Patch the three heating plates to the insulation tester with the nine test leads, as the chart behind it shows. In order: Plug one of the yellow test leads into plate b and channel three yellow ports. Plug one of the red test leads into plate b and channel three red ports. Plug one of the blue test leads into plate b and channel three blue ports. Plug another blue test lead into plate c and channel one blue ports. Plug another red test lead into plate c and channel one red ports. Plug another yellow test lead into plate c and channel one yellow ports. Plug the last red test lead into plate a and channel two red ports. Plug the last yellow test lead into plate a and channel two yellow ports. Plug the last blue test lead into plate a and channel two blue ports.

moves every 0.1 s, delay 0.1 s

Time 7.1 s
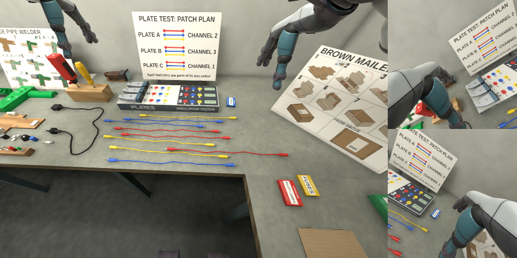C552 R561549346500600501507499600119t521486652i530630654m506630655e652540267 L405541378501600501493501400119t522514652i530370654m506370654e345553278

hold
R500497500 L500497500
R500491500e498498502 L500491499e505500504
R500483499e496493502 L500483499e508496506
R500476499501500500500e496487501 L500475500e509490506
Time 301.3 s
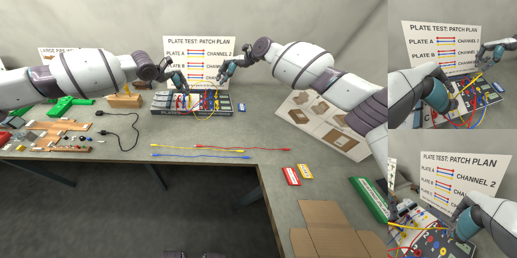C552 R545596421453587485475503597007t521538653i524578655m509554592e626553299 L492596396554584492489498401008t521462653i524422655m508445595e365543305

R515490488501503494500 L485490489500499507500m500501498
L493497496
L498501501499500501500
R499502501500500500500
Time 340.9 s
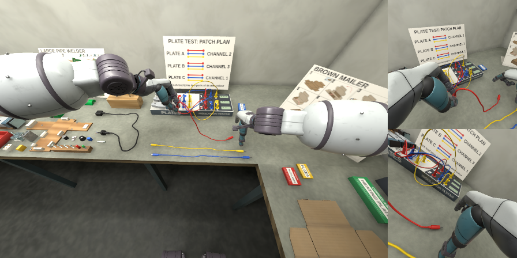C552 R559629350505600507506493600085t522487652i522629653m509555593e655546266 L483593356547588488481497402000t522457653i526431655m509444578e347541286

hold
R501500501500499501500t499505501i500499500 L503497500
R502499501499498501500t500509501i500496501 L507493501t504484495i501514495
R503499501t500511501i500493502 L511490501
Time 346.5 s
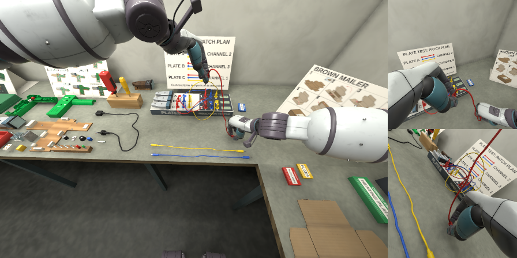C552 R553634347506599514455490589000t521544653i525571655m508554591e657547261 L513560358547588488481497402000t521457653i524429655m509444578e370527309

Rm500500496
R499499500m500500496
R498487504499501504500m500500496 L494505510500502499500
R496470510497502508500 L487512522499503499500e493508495
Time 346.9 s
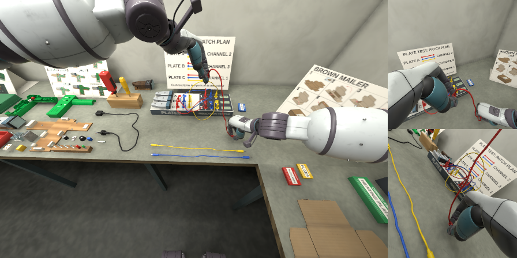C552 R552634347505599513455490589000t521544653i524570654m508554586e657546261 L513560358547588488480497402000t521457653i524429655m509444578e370527309

R495455517494504512500m501500496e503478497 L480519534499504498500t501493498i501507498e491512494
R494448520493504514500e502475499 L477522540499505497500e492514493
R494445521492505515500m500500496e501477499 L474524544500505497500t501492498i501508498
R493446522492505515500e500480501 L474524544500505497500t502490497i502510497
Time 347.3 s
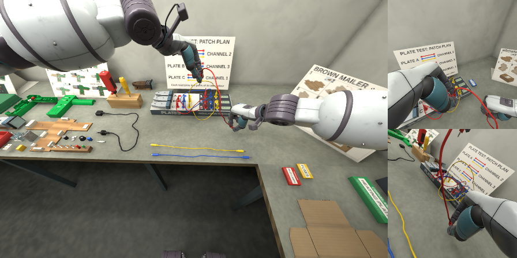C552 R550613354487599505462490592000t521544653i524570654m509554581e658538260 L504568374548586483473497404000t521457653i524429655m509444578e367532307

R489451529492505516500m500501498e494485510 L475524543500505497500t502488496i502512496
R485459537492505516500e489489519 L475524543500505497500t502487496i502513495
R481473545492505516500e483494529 L475524544500505497500t502486496i502515495
R478488550493505514500e478501536 L475527544499505497500t502485495
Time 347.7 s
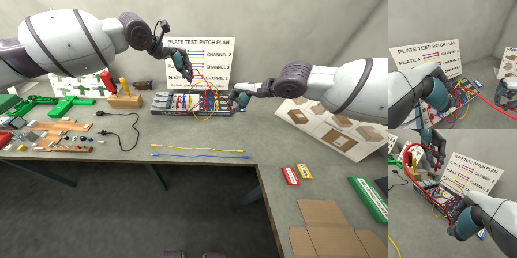C552 R544598366468595498470492595000t521544653i524570654m509555579e654534267 L496577390550584480467497406000t521456653i524430655m509444578e367540308

R475496554494504513500e474506539 L475525545500505497500i503515495
R475499555495504512500e472509539 L475522545500505497500
R475501554495504512500e471513537 L475523543500505497500
R476503553495505512500e468518538 L475526542500505497500
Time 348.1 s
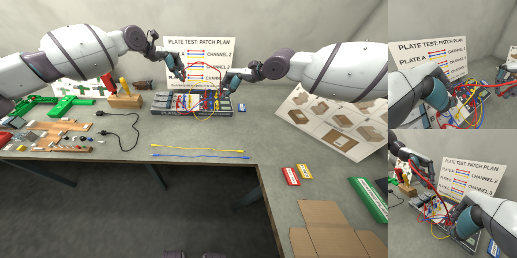C552 R535595386451587492476496597000t521544653i524570654m509555579e644536283 L487586407551582475459497409000t521456652i525430655m509444578e373549311

R476504553495504512500e467520535 L479524541501504498500
R478510549496504510500e466523533 L483528537500503498500
R484517538498503507500e473522523 L492526529500502499500
R491524525 L499527519
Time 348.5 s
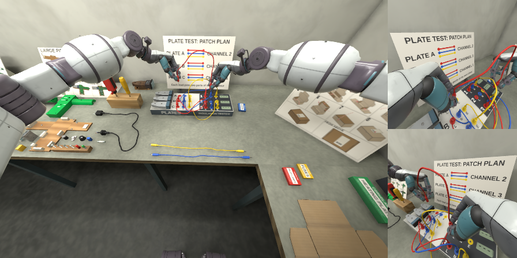C552 R525596407438577488481500598000t521544653i524570654m509555579e631544296 L479596423553580471454498411000t521456652i525430655m509444578e384556317

R496520512 L503517509
hold
R500501499 Lt503487496i501514495
Lt502492498i500510497
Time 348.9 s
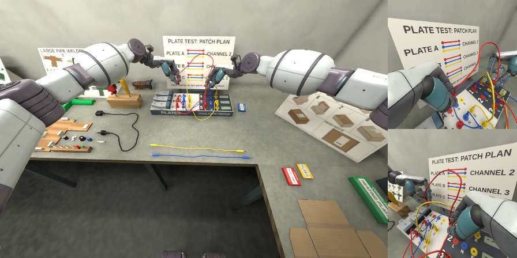C552 R523602412436576489482499598000t521544653i524570654m509555579e628548298 L479603427553580471454498411000t521456652i525430655m509444578e387559318

Lt502495499i500507498
hold
hold
hold
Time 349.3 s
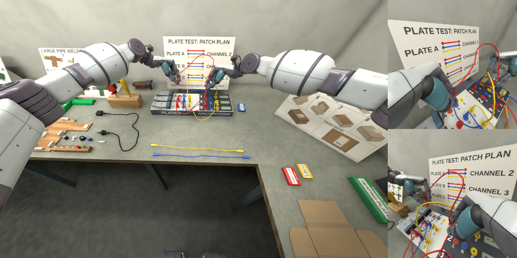C552 R524603412437577489482499598000t521544653i524570654m509555579e628548298 L480603427552580471454498411000t522457653i524430655m509444578e387559318

hold
hold
hold
hold
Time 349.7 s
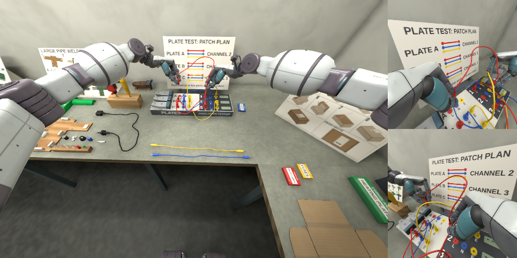C552 R524603412437577489482499598000t521544653i524570654m509555579e628548298 L480602427552580471454498411000t522457653i524430655m509444578e387559318

R500501500 L500501501
R500508500 L500508502
R500516500 L500516503
R499520500 L500520504
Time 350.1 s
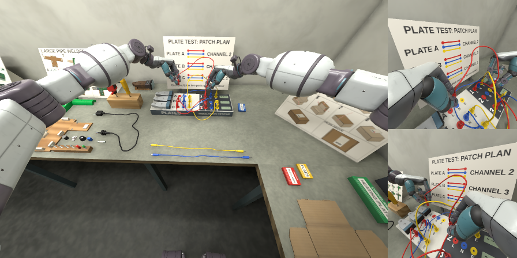C552 R524605412437577489482499598000t521544653i524570654m509555579e628550299 L479605427552580471454498411000t522457653i524430655m509444578e388560319

R499517501 L500518504
R500510501 L500510502
hold
L499499500501500500500
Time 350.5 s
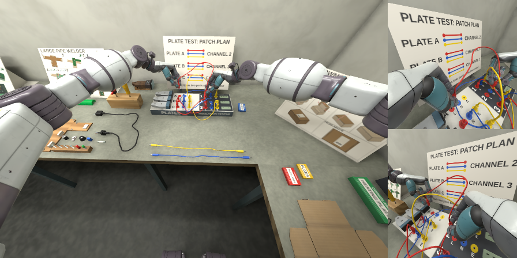C552 R523610412437577489482499598000t521544653i524570654m509555579e627553298 L479610428552580471454498411000t522457653i524430655m509444578e389563319

hold
hold
hold
hold
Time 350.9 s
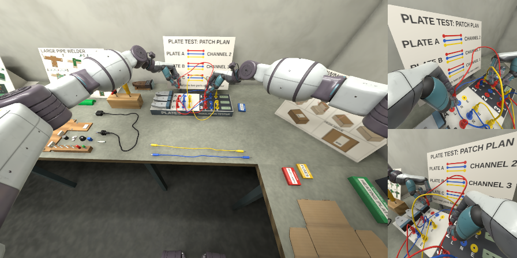C552 R523610412437577489482499598000t521544653i524570654m509555579e627552298 L479610428552580472454499411000t522457653i524430655m509444578e389563319

hold
R500510500498500501500e497503502 L501509499
R500519501496500501500 L501518498
R500524501496500501500 L501524499
R500520501 L500520500t500493498
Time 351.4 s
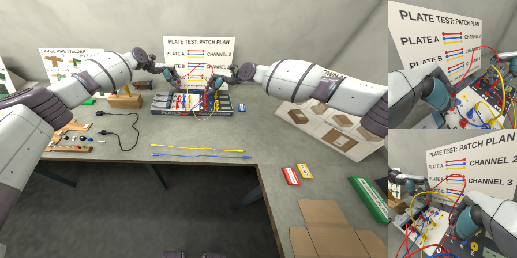C552 R524616412436575486482503598000t521544653i524570654m509555579e626555299 L479616428552580472454499411000t522457653i524430655m509444578e390566318

R500511500 L501511500
R500504499
hold
hold
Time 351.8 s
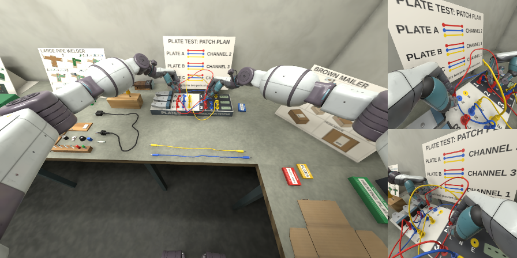C552 R524619412435575486482503598000t521544653i524570654m509555579e625557299 L480619428553580472454499411000t522457653i524430655m509444578e391567318

hold
hold
hold
hold
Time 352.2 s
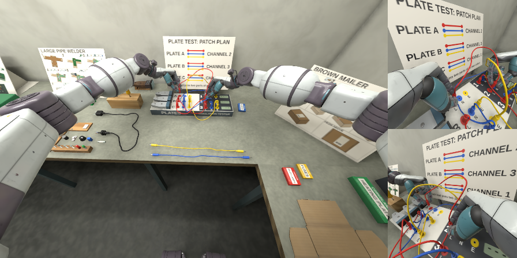C552 R524619412436575486482503598000t521544653i524570654m509555579e625557299 L480619428552580472454499411000t522457653i524430655m509444578e391567318

hold
hold
hold
hold
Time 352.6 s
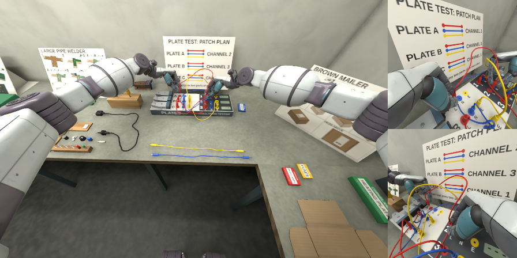C552 R524619412436575486482503598000t521544653i524570654m509555579e625557299 L480619428552580472454499411000t522457653i524430655m509444578e391567318

hold
R500505500 L499505500
R500509501 L499509500
R500511501 L500511500
R500509501 L500508501
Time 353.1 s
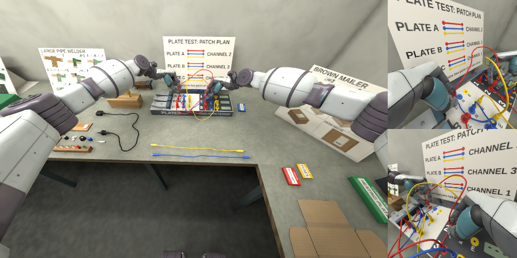C552 R524621412436575486482503598000t521544653i524570654m509555579e625559299 L479621428552580472454499411000t522457653i524430655m509444578e391569318

L500505500
L500502500
hold
hold
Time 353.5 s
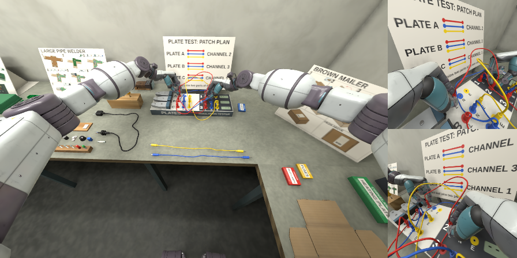C552 R524623412436575486482503598000t521544653i524570654m509555579e624560299 L479622428553580472454499411000t522457653i524430655m509444578e392570318

R500501500
hold
hold
R500504500 L500504500
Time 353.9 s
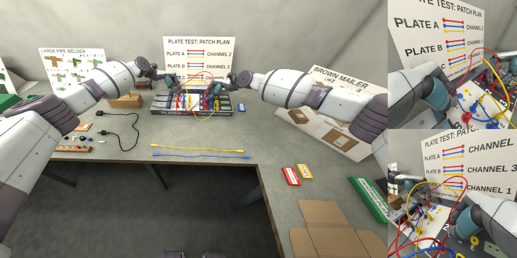C552 R524623412436575486482503598000t521544653i524570654m509555579e625560299 L479622428552580472454499411000t522457653i524430655m509444578e392569318

R500507500 L500507500
R500507500 Lt499493498i501508497
Lt499491497i502510496
Lt499489497i502511496
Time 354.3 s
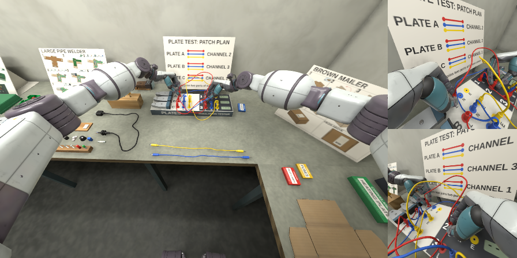C552 R524624412435575486482502598000t521544653i524570654m509555579e624561299 L480623428553580472454499411000t522457653i524430655m509444578e392570318

Lt499487496i502512496
Lt500486495i502513495
Lt500484495i502515495
Lt500485495
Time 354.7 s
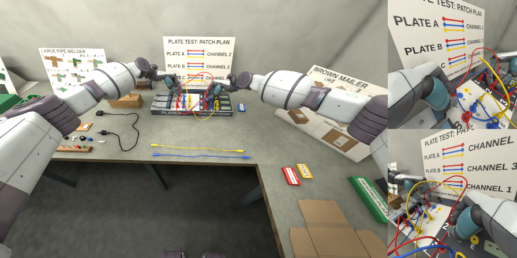C552 R524624412435575486482502598000t521544653i524570654m509555579e624561299 L480623428553580472454499411000t522456653i524430655m509444578e392570318

L500501501e499496501
hold
L500499501
Lt501490497i502511496
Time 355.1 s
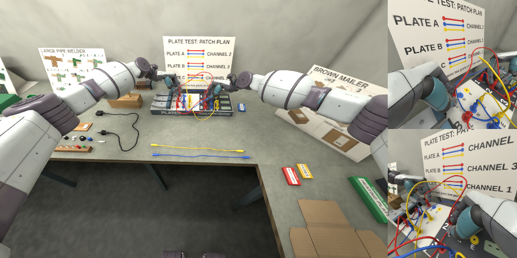C552 R524624412436575486482502598000t521544653i524570654m509555579e624561299 L479623428552580472454499411000t521456652i524430655m509444578e392569318

Lt500494499i501507498
hold
L500500500
Lt501493498
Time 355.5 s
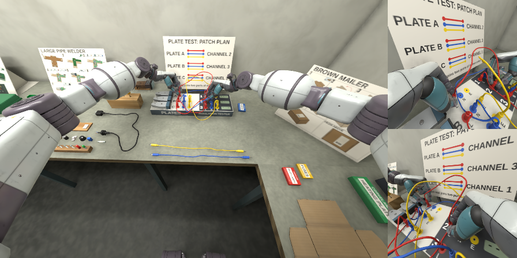C552 R524624412436575486482502598000t521544653i524570654m509555579e624561299 L479623428552580472454499411000t521457653i524430655m509444578e391569318

Rt503522492i504479492m500501500 Lt501490497i502510497
Rt503524491i504478491 Li502510496
Lt501488497i502512496
hold
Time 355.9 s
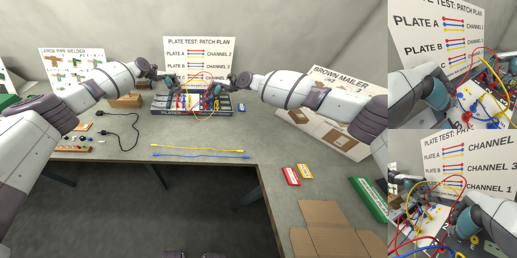C552 R524624412436575486482502598000t521545653i525570654m509556579e624561299 L479623428552580472454499411000t521457653i525430655m509444578e391569318

hold
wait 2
L501501501
hold
hold
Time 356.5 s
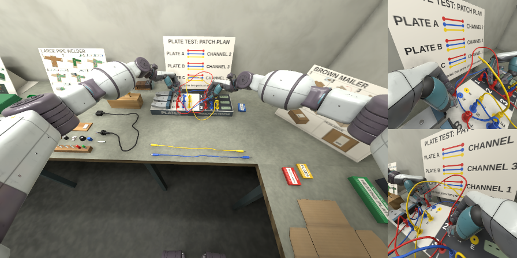C552 R524624412436575486482502598000t521545653i524570654m509556579e624561299 L480623428552580472454499411000t521456653i524430655m509444578e392569318

L500501501
hold
hold
hold
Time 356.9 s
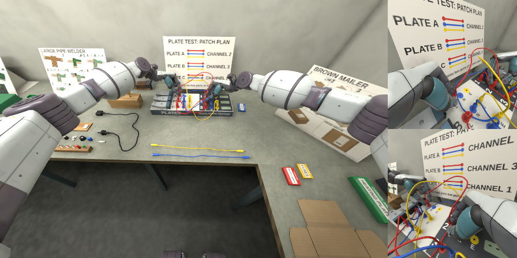C552 R524624412436575486482502598000t521545653i524570654m509556579e624561299 L480623428552580472454499411000t521456653i524430655m509444578e392569318

R500506500 L500505501
R500510501 L500510501
R500513501 L500514501t502487496i502513496
R500515501e498504500 L499517501t501485495i502515495
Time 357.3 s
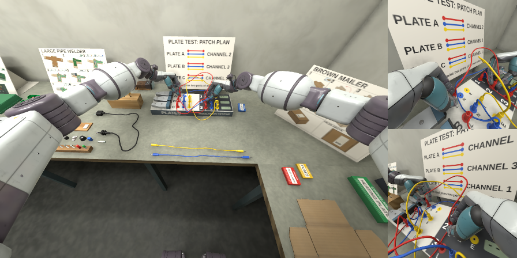C552 R524625413435575487482502598000t522545653i525570654m509556579e624562300 L479625429553580472454499411000t521456653i525431655m509444578e393570319

R500515500 L500514501t502482494i503517494
R500513500 Lt502481493i503519492
Lt503480493i504520492
Lt503477491i504522490
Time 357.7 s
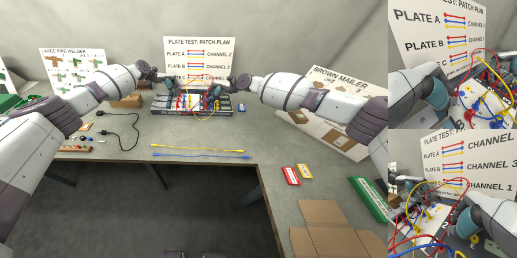C552 R524626413435575487482502598000t522545653i525570654m509556579e624562300 L479626429553580472454499411000t521454652i526432655m509444578e393571319

hold
Li502523490
Lt506486495
hold
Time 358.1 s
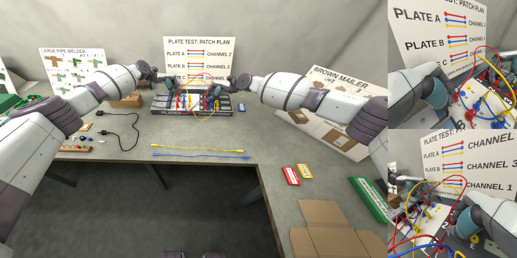C552 R524626412435575487482502598000t522545653i525570654m509556579e624562300 L479627429553580472454499411000t515445649i525436653m509444578e393571319

hold
Li504520491
Lt506506504i499495501m500501515
Lt506505504
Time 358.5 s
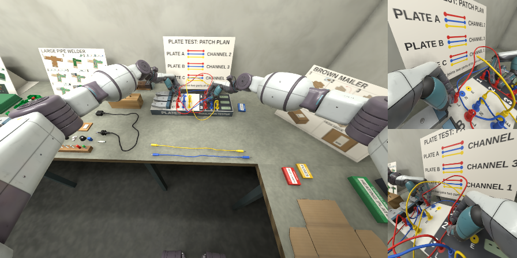C552 R524626413435575487482502598000t522545653i525570654m509556579e624562300 L479626429553580472454500411000t515445650i525433654m509446587e393571319

Lt506504504
hold
Lt506499500i502509497m500500498
Lt506490496i503519493m500501496
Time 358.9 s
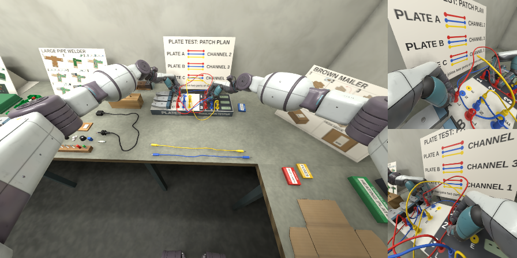C552 R524626413435575487482502598000t522545653i525570654m509556579e624562300 L479626429552581473454500411000t517443651i525430655m509445592e393571319

Lt507484493i504525490
Lm500500496
Lm500500496
Lm500500496
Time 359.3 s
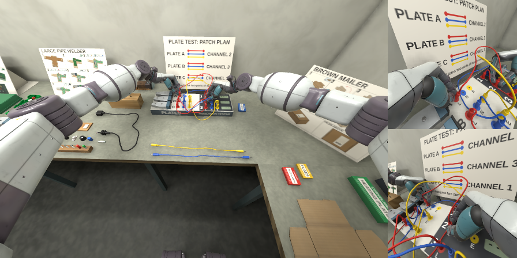C552 R524626412435575487482502598000t522545653i525570654m509556579e624562300 L478627430552581473454499411000t519443650i532434654m509446586e393571319

Lm500500496
Lm500500496
R500509500 Lm500500496
R500504500 L506501498
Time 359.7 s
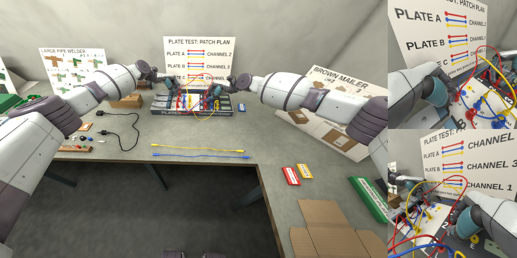C552 R524626412435575487482502598000t522545653i525570654m509556579e624562300 L478627430552581473455499411000t519443650i532435654m509446582e393571319

R500500500 L506498498m500499497
R500499500 L506497497
hold
Lm500499499
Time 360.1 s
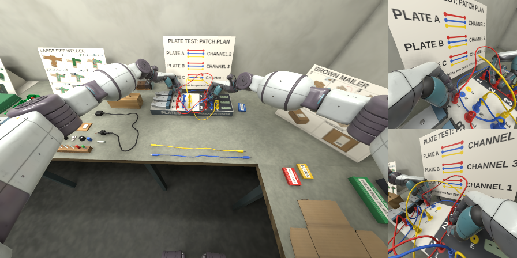C552 R524625412435575486482503598000t522545653i525570654m509556579e624561299 L479626429552581472454499411000t517438648i532437654m509445579e393570318

L500500497t507490496
hold
hold
hold
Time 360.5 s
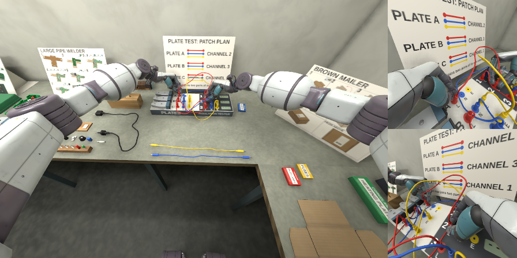C552 R524625412435575486482503598000t522545653i525570654m509556579e624561299 L479626429552580472454499411000t517438648i532437654m509444579e393570318

Lt506497499i496513494m500500502
Lt505511503i494498499m500501504
Lt505522505i494487501m500502512
Lt506521505i497486502m500501507
